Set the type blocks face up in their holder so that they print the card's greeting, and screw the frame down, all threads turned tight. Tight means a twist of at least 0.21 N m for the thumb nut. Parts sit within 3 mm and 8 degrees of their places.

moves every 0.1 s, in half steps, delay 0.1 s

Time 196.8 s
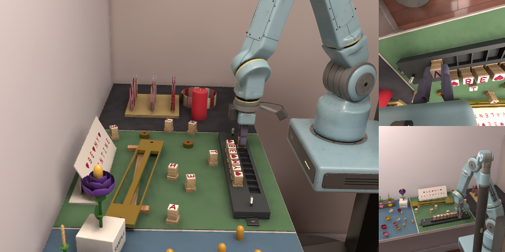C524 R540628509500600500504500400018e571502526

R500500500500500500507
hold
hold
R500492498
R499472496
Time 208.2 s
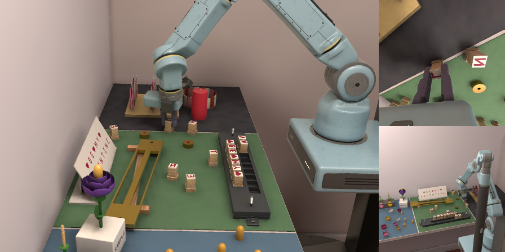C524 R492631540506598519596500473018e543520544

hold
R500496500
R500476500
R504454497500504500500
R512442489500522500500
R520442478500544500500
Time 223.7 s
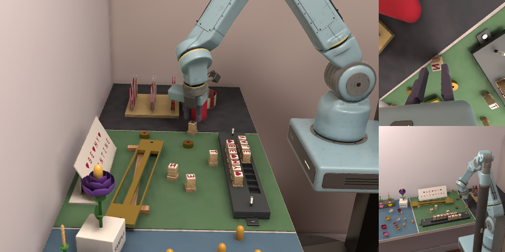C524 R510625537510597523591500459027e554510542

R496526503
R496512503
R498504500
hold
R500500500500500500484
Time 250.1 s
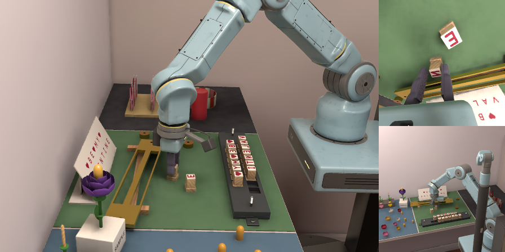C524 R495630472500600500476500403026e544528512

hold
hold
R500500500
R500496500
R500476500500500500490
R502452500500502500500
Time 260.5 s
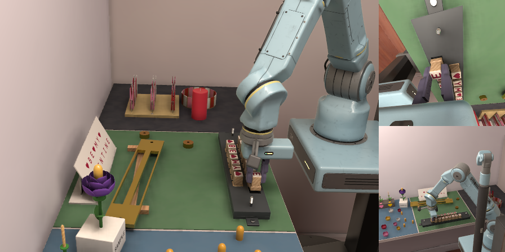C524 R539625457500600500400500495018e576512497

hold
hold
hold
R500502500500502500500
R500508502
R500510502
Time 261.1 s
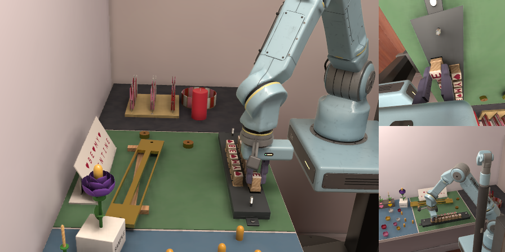C524 R539625457500600500400500496018e576512496

R500512502
R500512500
R500512500
R498510500
R500508500
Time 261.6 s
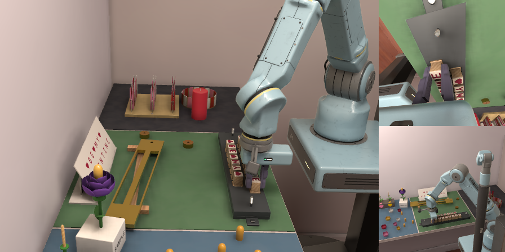C524 R539629457500600500400500496018e575514495

R500506500
hold
hold
R500500500
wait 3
R500500500500500500510
R500500500500500500507
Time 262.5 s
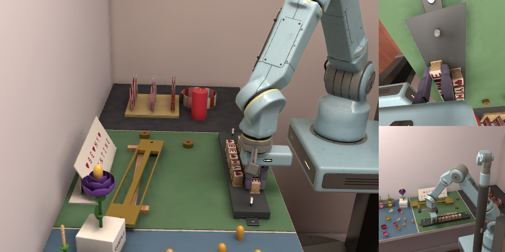C524 R539629457500600500400500496018e575514495

hold
hold
R500498500
R500484500
R496466499500500500540
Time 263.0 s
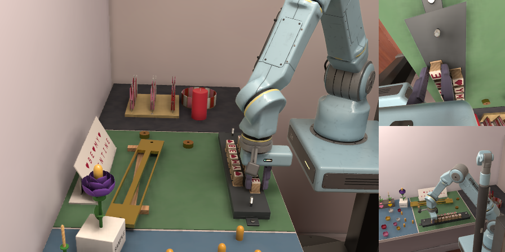C524 R539629457500600500400500496025e575514495

R482456502500500500540
R465460507500502500540
R437474513500502500537
R413488516500504500500
R397498517502506500500
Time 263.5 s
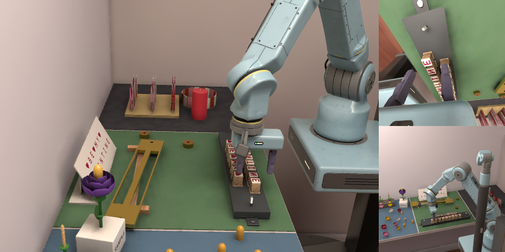C524 R531619459500600500400500497062e574511499

R395500517502506502500
R393502518
R392502520500504500500
R394502520502506500500
R395502517502506502500
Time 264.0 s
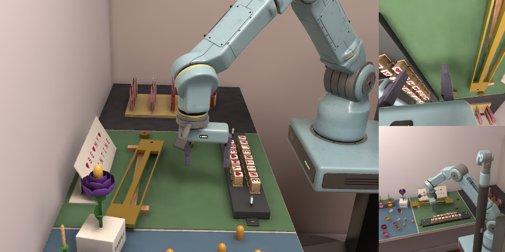C524 R502619464501600501400500502072e559522500

R395502517500504502500
R394502520500504500500
R404508518500506500500
R423518514500506502500
R451526508
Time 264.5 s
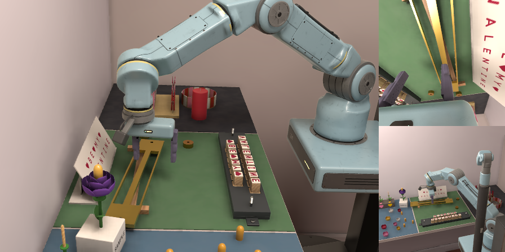C524 R474620469501600503400501507072e542539501

R474530503
R492522500
R498512500
hold
hold
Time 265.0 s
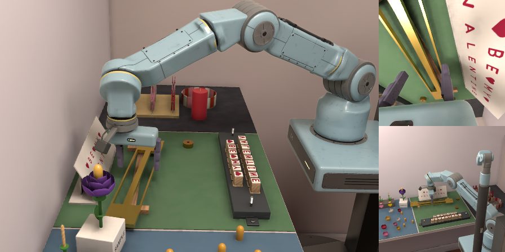C524 R467626470500600503400500509072e537548501

hold
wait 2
R500510498
R499520496
R499522496502500500500
R500518498e493510504
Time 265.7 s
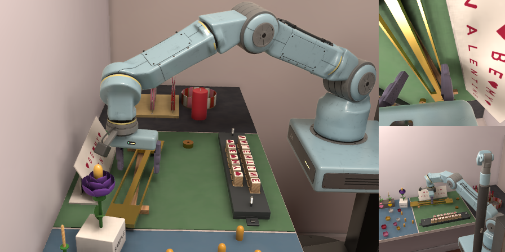C524 R467629470500600503400500509072e536549500

R504514499e495502505
R506510501
R506506499
hold
hold
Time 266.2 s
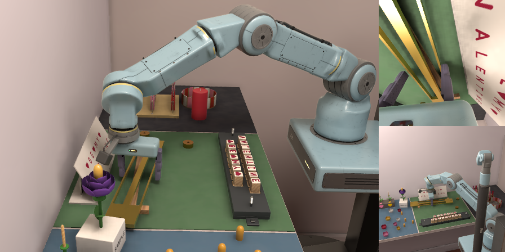C524 R468632469500600503400500509072e536550500

R500498500500500500481
hold
hold
hold
hold
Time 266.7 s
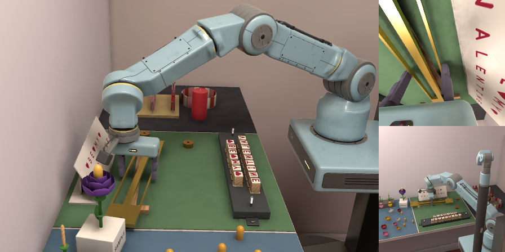C524 R468632469500600503400500509063e536550501

hold
R500498500
R500484500
R500468500
R509452502
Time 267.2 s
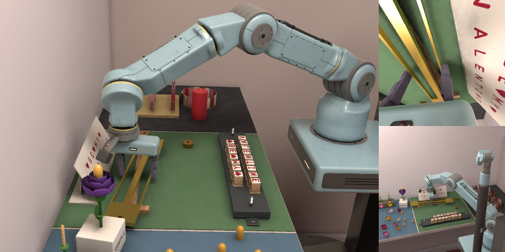C524 R468630469500600503400500509062e536549501

R522450506
R545454511
R564468515500496498500
R581480518500494498500
R588492521500494500500
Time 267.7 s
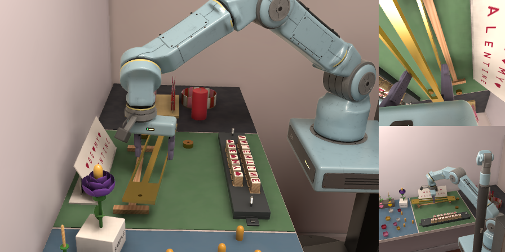C524 R479619472500600503400500507062e544535503

R592498522500494500500
R597498523500492498500
R594498522502494498500
R594498522502494498500
R592498522500494498500
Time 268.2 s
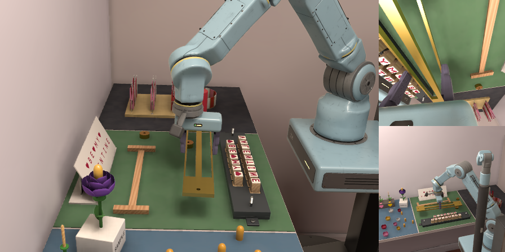C524 R505619478499600503400499500062e559517507

R588500523500494498500
R581502518502496498500
R566506515
R545512511
R524514507
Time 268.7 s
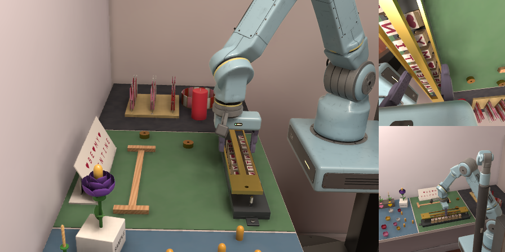C524 R526620483500600503400500496062e571507510

R511512502
R504508501
R500504500
hold
hold
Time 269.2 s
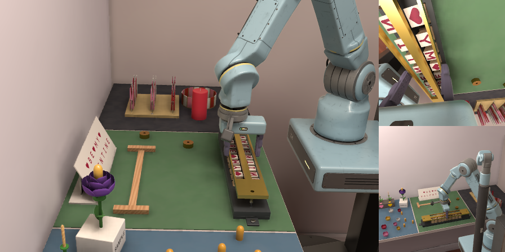C524 R529623484500600503400500496062e572507509

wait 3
R500502498
R500506498
R500508498
R500508500
R500510500
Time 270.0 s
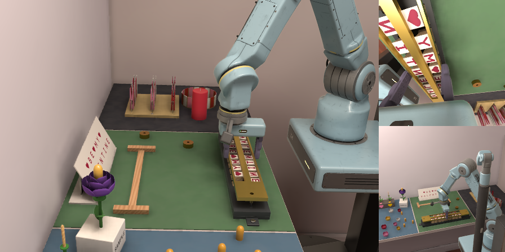C524 R528625484500600503400500496062e571508509

R500510500
R500510500
R500510502
R500510500
R500508500
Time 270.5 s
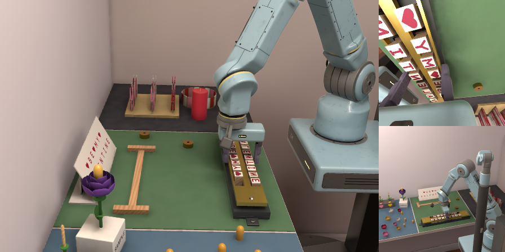C524 R528628484500600503400500496062e569510507

R500508500
R500510502
R500508500
R502504500
R500498500
hold
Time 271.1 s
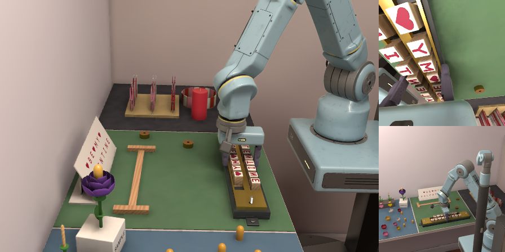C524 R528630484500600504400500496062e568511506

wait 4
R502500500500500500510
hold
hold
R500500500
R500490500
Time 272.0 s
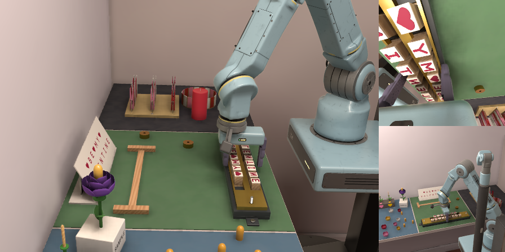C524 R528630484500600504400500496072e568511506

R498470500
R493456506498492500466
R481454516498476500500
R468466531500454500500
R454482546500430500500
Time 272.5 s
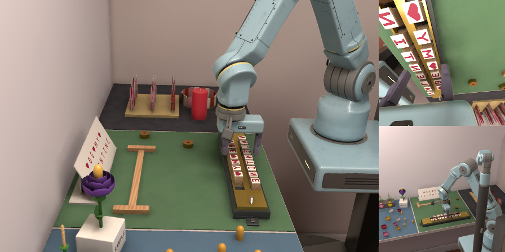C524 R527622485500600503401500488060e571507511

R449496558500418500500
R443500563500412498500
R447502562500412498500
R448504566500410498500
R454510563500414500500
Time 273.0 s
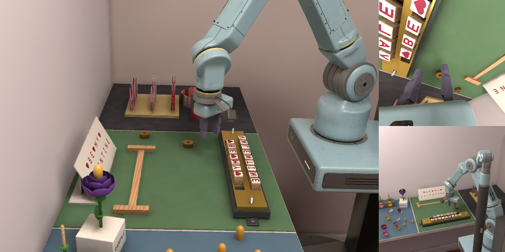C524 R513620501499600501437500423038e561507527

R463522550500426500500
R475532536500444500500
R487534517500470500500
R497530505
R500518500
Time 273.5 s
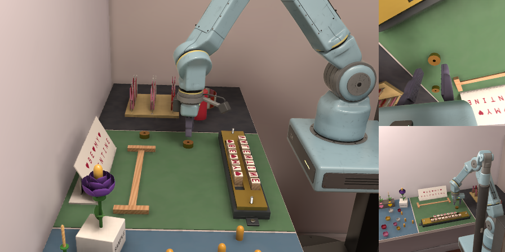C524 R504626512500600500491500400038e551513538

R500508500
R500502500500500500500
hold
R500500500
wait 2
R502516500500498500500
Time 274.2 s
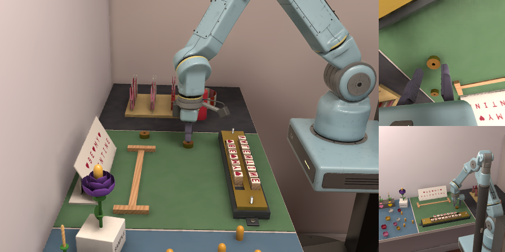C524 R504628512500600500492500400038e550514537

R502532500500494500500
R500530502
R501518506500500500483
hold
hold
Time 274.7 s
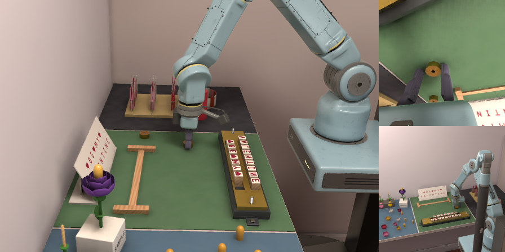C524 R504634513500600500494500400034e547517537

R500500500
R500496500e500500508
R500476500
R500454500500496500490
R504438501500484500500
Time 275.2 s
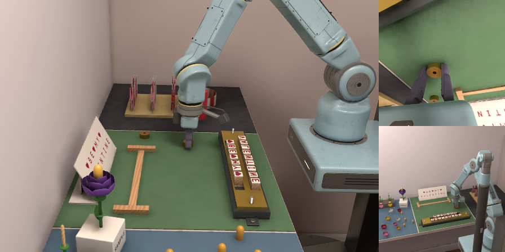C524 R504632513500600500494500400028e548516538

R511438504500468500500
R531444510500442500500
R550458516502418500500
R562474522502408500500
R568488525500406500500
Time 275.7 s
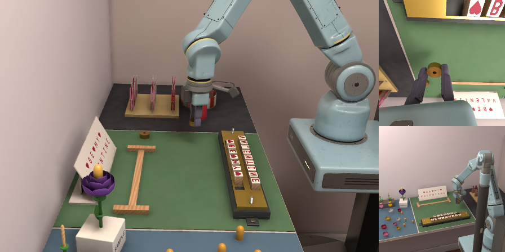C524 R511617515500600500537500407028e559506545

R569496529500404500500
R568498531502406500500
R566500531502408498500
R563502530500412498500e530486537
R550506523500438500500e522490526
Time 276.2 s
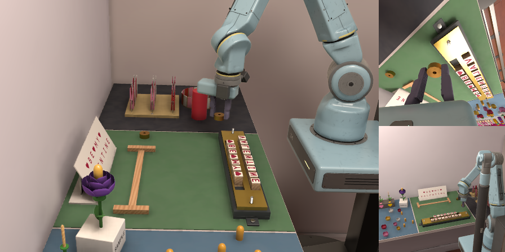C524 R530615523500600500596500472028e570500555

R538508517500464500500
R520508508500486500500
R505508503
hold
hold
